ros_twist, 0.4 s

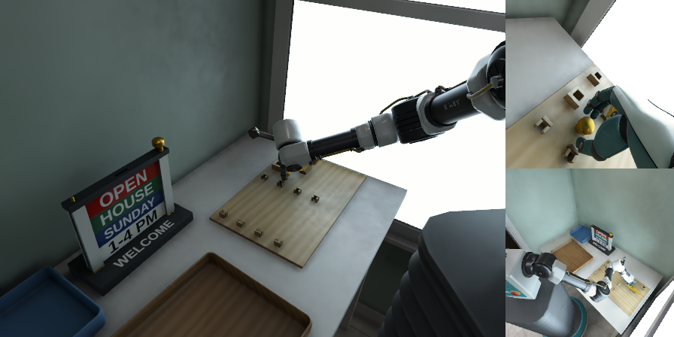R 213 -675 36, 0 0 -100, -43 -90 0, 39, tips 15 20 125, 24 74 125, 7 73 125, -10 40 66, -21 39 60. Base. Camera 438 218 698, -11 -81 -58, -99 11 3

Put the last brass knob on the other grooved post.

twist: {linear: {x: 0.001, y: -0.001, z: -0.003}, angular: {x: 0.00, y: 0.00, z: 0.00}}
gripper: {position: 0.025}
thumb: {thumb_x: 0.000, thumb_y: 0.020, thumb_z: 0.000}
index: {index_x: 0.001, index_y: -0.018, index_z: 0.000}
middle: {middle_x: 0.000, middle_y: -0.021, middle_z: 0.000}
ring: {ring_x: 0.000, ring_y: 0.000, ring_z: 0.000}
little: {little_x: 0.000, little_y: 0.000, little_z: 0.000}
cmd_vel: {linear: {x: 0.000, y: 0.000}, angular: {z: 0.000}}
